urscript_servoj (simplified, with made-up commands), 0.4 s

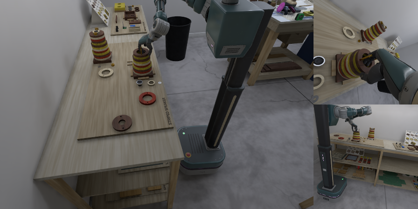R joints 108 44 -123 134 55 -97 119, 430 -182 1041, -5 -20 -98, 85 -52 6, 29, tips 14 25 124, 23 69 125, 7 69 125, -10 41 57, -22 41 52. Torso joints 788. Base. Camera 416 816 1584, -3 -70 -71, -100 6 -1
servoj([1.8816, 0.7744, -2.1407, 2.3407, 0.9637, -1.6953, 2.0811])
rq_move(177)
set_thumb([0.014, 0.025, 0.124])
set_index([0.023, 0.069, 0.125])
set_middle([0.007, 0.069, 0.125])
set_ring([-0.010, 0.041, 0.057])
set_little([-0.022, 0.041, 0.052])
set_torso([0.788])
set_base([0.000, 0.000, 0.0000])

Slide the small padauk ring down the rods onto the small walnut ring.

servoj([1.9277, 0.7805, -2.1315, 2.3506, 1.0077, -1.6987, 2.0636])
rq_move(160)
set_thumb([0.015, 0.022, 0.124])
set_index([0.024, 0.073, 0.125])
set_middle([0.006, 0.072, 0.125])
set_ring([-0.010, 0.040, 0.063])
set_little([-0.022, 0.040, 0.058])
set_base([0.000, 0.000, 0.0002])
